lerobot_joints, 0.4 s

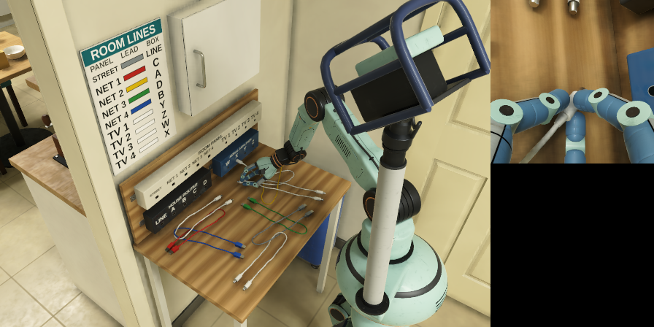R joints 27 57 97 97 50 -90, 586 -104 30, 61 52 -60, 78 -51 36, 8, tips 0 -11 147, 8 5 147, -12 10 146. Torso joints 301. Base. Camera -186 913 1200, 46 -61 -64, -80 -60 -1
{"j1.pos": 26.7, "j2.pos": 56.6, "j3.pos": 97.0, "j4.pos": 96.6, "j5.pos": 50.1, "j6.pos": -89.7, "grip.pos": 6, "thumb_x.pos": 0.0, "thumb_y.pos": -11.3, "thumb_z.pos": 146.9, "index_x.pos": 8.5, "index_y.pos": 4.9, "index_z.pos": 147.0, "middle_x.pos": -11.6, "middle_y.pos": 10.4, "middle_z.pos": 146.3, "t1.pos": 300.8, "forward.pos": 0.0, "left.pos": 0.0, "turn_left.pos": 0.0}

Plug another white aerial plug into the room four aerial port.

{"j1.pos": 26.7, "j2.pos": 55.4, "j3.pos": 97.6, "j4.pos": 95.9, "j5.pos": 50.0, "j6.pos": -88.8, "grip.pos": 0, "thumb_x.pos": 0.0, "thumb_y.pos": -3.9, "thumb_z.pos": 143.5, "index_x.pos": 7.8, "index_y.pos": 5.0, "index_z.pos": 146.3, "middle_x.pos": -3.7, "middle_y.pos": -0.9, "middle_z.pos": 140.4, "t1.pos": 300.9, "forward.pos": 0.1, "left.pos": 0.0, "turn_left.pos": 0.0}
